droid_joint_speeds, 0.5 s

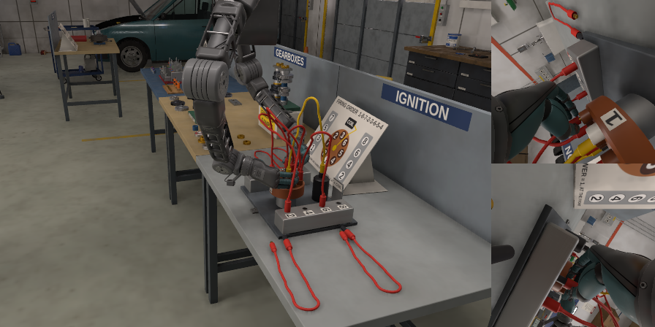R joints -9 12 -121 61 -126 -51 41, -153 128 898, 69 71 -14, -72 70 -2, 12, tips 7 32 124, 24 59 126, 4 60 125, -13 55 122. L joints 30 53 -123 97 -91 80 -48, -131 323 931, -90 -40 -18, 39 -92 8, 15, tips 12 -32 124, 21 -61 125, 4 -63 125, -13 -60 121. Torso joints 603. Base. Camera 101 1534 1500, -6 -92 -39, -100 6 2

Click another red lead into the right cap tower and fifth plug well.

[0.00, 0.00, 0.00, 0.00, 0.00, 0.00, 0.00, 1.00, 0.000, 0.000, 0.000, 0.000, 0.000, 0.000, 0.000, 0.000, 0.000, 0.000, 0.000, 0.000, -0.01, -0.05, 0.01, -0.07, 0.11, 0.09, 0.03, 0.74, 0.001, 0.001, -0.001, 0.000, 0.000, 0.000, 0.001, -0.001, -0.001, 0.000, -0.005, 0.001, 0.001, 0.000, 0.000, 0.000]
